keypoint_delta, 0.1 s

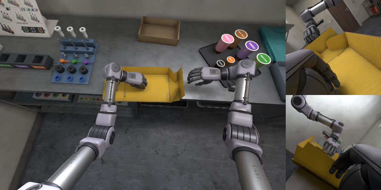R 294 639 328, -48 88 6, -87 -48 10, 48, tips 15 15 124, 23 78 125, 5 79 125, -14 79 122, -35 79 110. L -8 706 329, 35 94 0, -94 35 4, 3, tips 16 -40 122, 21 -59 125, 5 -59 126, -12 -59 122, -31 -60 109. Base. Head 3 69. Camera 1564, 0 93 36, 100 0 0

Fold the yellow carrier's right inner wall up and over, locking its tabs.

R487501497500500500500500500t500500500i500500500m500500500r500500500l500500500 L498518492464513497531489495t501536505i500500500m500501499r500500500l500500500 B500500500
